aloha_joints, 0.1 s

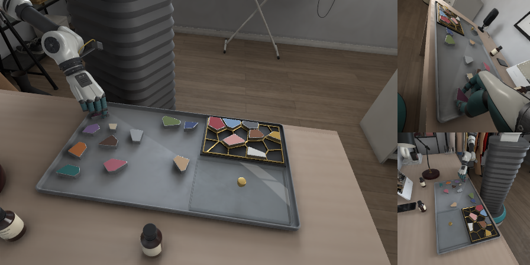R joints -49 29 116 -6 -32 41, 195 -346 23, 1 0 -100, 99 -15 1, 9, tips 15 31 124, 15 65 125, 7 44 66, -9 40 59, -21 39 53. Torso joints 429. Base. Camera 787 -681 544, -38 61 -70, 82 57 5
[-0.863, 0.506, 2.021, -0.108, -0.552, 0.719, 0.09, 0.015, 0.031, 0.124, 0.015, 0.065, 0.125, 0.007, 0.044, 0.066, -0.009, 0.040, 0.059, -0.021, 0.039, 0.053, 0.429, 0.000, 0.000, 0.000]

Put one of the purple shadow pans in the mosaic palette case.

[-0.885, 0.539, 2.057, -0.120, -0.571, 0.761, 0.00, 0.016, 0.039, 0.122, 0.016, 0.057, 0.123, 0.007, 0.045, 0.064, -0.010, 0.041, 0.057, -0.021, 0.040, 0.053, 0.429, 0.000, 0.000, 0.000]
